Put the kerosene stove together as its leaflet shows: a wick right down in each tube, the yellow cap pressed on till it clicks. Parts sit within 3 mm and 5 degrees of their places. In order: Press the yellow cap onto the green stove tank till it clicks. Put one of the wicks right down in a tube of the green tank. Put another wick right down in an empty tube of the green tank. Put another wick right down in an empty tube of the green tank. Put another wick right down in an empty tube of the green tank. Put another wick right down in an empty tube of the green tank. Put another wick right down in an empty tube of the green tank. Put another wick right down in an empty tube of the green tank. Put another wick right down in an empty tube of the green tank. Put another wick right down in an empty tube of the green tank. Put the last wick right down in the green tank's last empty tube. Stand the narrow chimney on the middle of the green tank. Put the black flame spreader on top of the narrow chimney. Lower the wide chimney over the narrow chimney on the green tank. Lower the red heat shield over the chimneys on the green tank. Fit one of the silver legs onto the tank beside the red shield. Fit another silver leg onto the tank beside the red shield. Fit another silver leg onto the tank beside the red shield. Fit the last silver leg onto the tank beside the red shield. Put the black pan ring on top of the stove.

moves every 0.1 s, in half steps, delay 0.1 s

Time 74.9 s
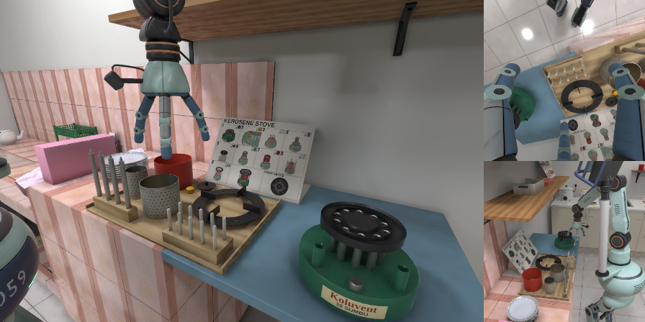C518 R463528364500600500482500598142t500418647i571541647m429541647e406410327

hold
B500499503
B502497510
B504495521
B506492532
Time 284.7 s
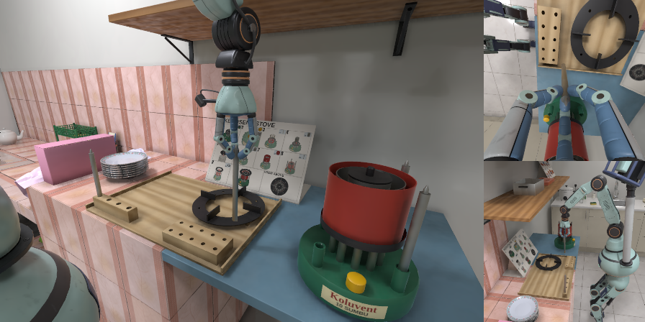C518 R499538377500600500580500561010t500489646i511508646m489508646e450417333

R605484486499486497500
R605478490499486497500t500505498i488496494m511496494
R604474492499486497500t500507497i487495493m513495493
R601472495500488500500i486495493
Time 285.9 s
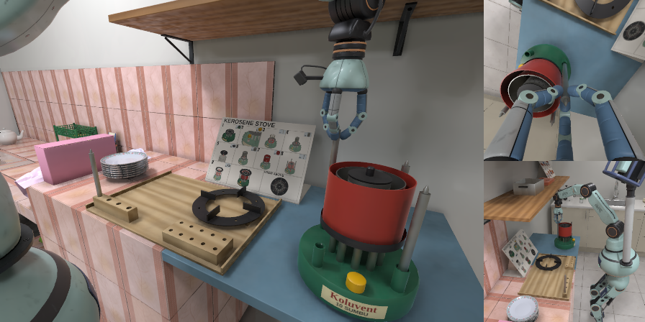C518 R552525374500600500564500577009t500489646i511508646m489508646e478435336

hold
Rm509497496
Rt500505498i489495494m512496494
Ri488495494m512495494
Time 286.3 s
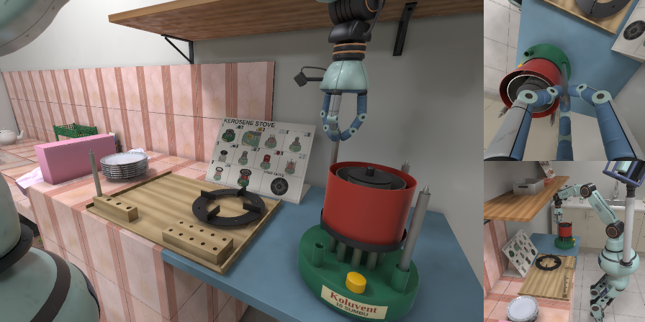C518 R552526374500600500564500577010t500489646i511508646m489508646e478435336

hold
Ri489496495m511496495
R502504501m510497495
R502508504t500504498i490497495
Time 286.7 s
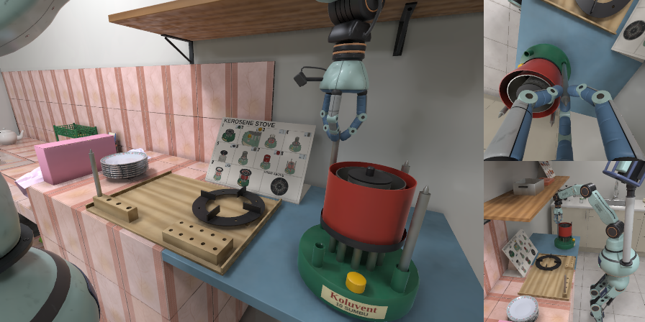C518 R552526374500600500564500577009t500489646i511508646m489508646e478435336

R502508504m509497496
R502510501
R500510500t500503498
R498510499i491497496
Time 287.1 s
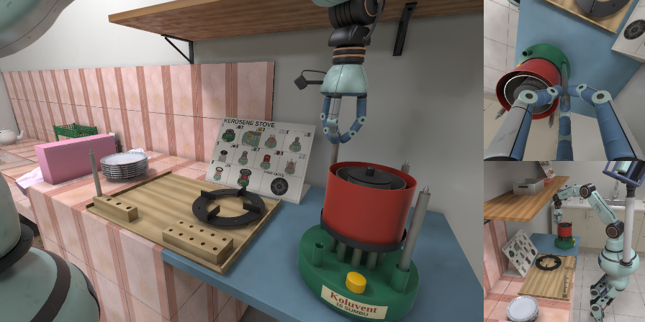C518 R553528374500600500564500577010t500489646i511508646m489508646e479436337

R498508499
R500508500t500505498i488495494m512496494
R500508500t500506498i487495493m513495493
R500510500m514495493
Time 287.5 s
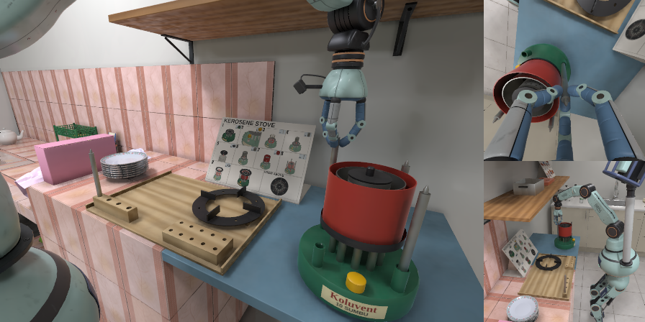C518 R553530374500600500564500577010t500489646i511508646m489508646e479436337

R500510500t500505498i488496494m511496495
R500512500t500504498i489496495m510497495
R501512498t500503499i490497496m509497496
R499510497i491497496
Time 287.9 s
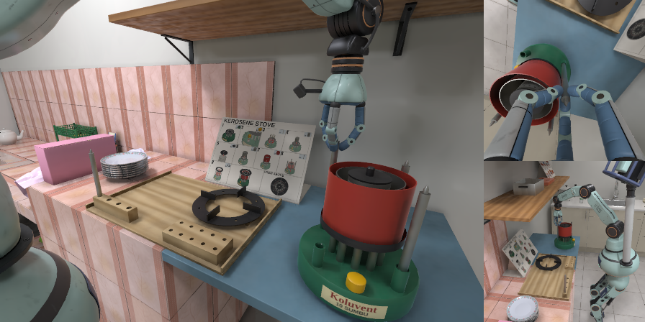C518 R553532374500600500564500577009t500489646i511508646m489508646e480437338

R498510499t500502499i492497496m508498497
R500510500i493497497m506498497
R500512500t500501499i495497497m505498497
R500510500
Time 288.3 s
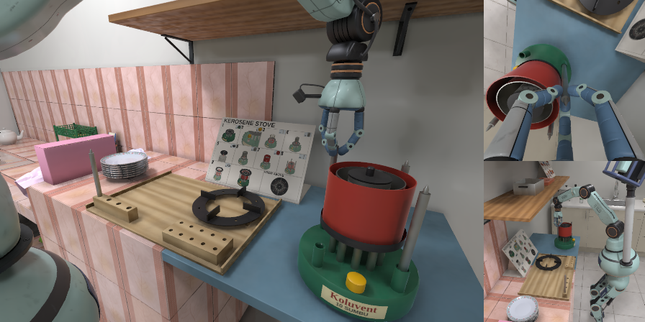C518 R553534374500600500564500577010t500489647i511508647m488508647e480438338

R500510500
R500510500t500504498i492497496m509496496
R501512498t500506497i489496494m511495495
R499512497t500507497i488495494m512495494
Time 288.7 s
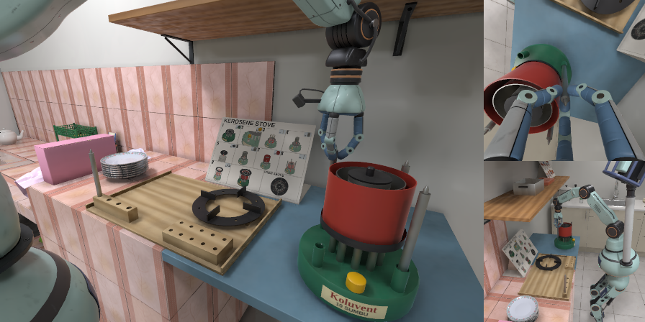C518 R553537374500600500564500577010t500488647i511507646m488508646e481438338

R498510499
R500510500
R500512500i489496495m510496495
R500510500t500505498
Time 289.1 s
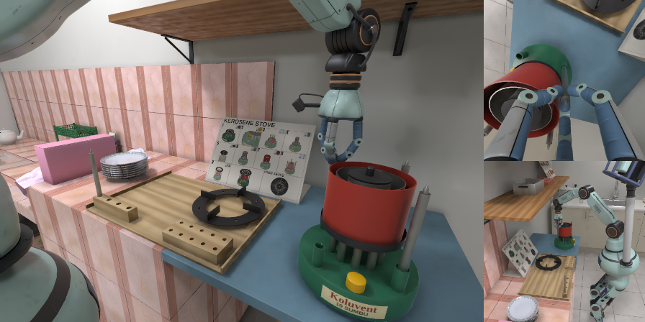C518 R553539373500600500564500577009t500489646i511507646m489508646e481439338

R500506500
Rt500504498i490497495m509496496
Rm508497496
Rt500503498i491497496
Rt500502499i494498497m506498497
